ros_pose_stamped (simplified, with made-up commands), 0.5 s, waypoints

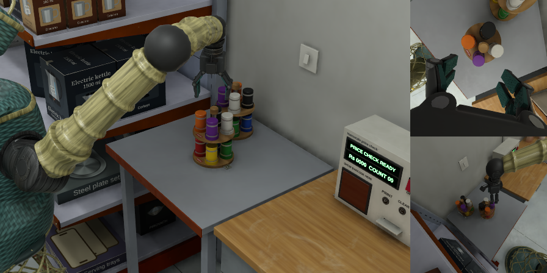R 714 -261 285, 0 0 -100, 59 -81 0, 90. Base. Camera -626 -1546 1223, 61 60 -51, 70 -71 1
pose: {position: {x: 0.7137, y: -0.2613, z: 0.2852}, orientation: {x: -0.951, y: -0.310, z: -0.002, w: 0.001}}
gripper: {position: 0.0900}
base: {forward: 0.0000, left: 0.0000, turn_left: 0.000}

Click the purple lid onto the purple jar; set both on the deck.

pose: {position: {x: 0.7137, y: -0.2613, z: 0.2868}, orientation: {x: -0.951, y: -0.310, z: 0.002, w: -0.003}}
base: {forward: 0.0000, left: 0.0000, turn_left: -0.001}
